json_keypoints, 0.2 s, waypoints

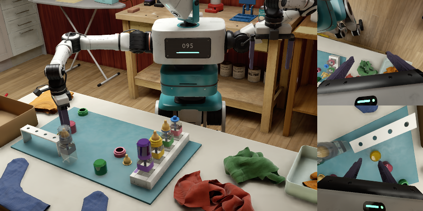R 407 -517 95, 0 1 -100, -83 -56 0, 63. L 288 333 331, 0 0 -100, 0 100 0, 128. Base. Camera 1699 81 916, -87 -13 -48, -12 99 -5
{"right": {"points": [407.3, -518.4, 215.5, 441.2, -494.1, 95.6, 372.9, -540.9, 95.4]}, "left": {"points": [287.8, 333.2, 450.8, 287.8, 407.1, 330.7, 287.8, 259.1, 330.8]}, "base": [0.0, 0.0, 0.000]}

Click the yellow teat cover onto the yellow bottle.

{"right": {"points": [399.9, -542.9, 203.5, 434.0, -519.0, 83.6, 365.9, -566.0, 83.4]}, "left": {"points": [287.4, 333.1, 450.8, 287.4, 407.1, 330.8, 287.4, 259.1, 330.8]}, "base": [0.2, 0.0, 0.000]}
